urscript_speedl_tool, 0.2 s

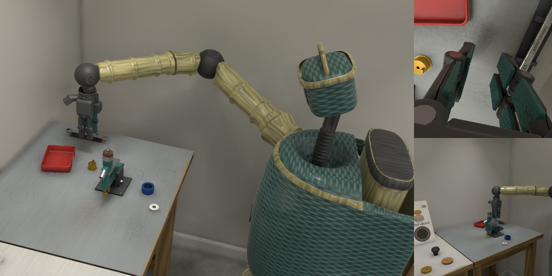R -324 947 1441, 0 100 0, 18 0 98, 33. Camera 1033, 7 54 84, 99 -13 0

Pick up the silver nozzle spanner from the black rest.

speedl(in_tool([0.102, 0.188, 0.010, 0.01, -0.01, 0.00]), a=5)
rq_move(181)
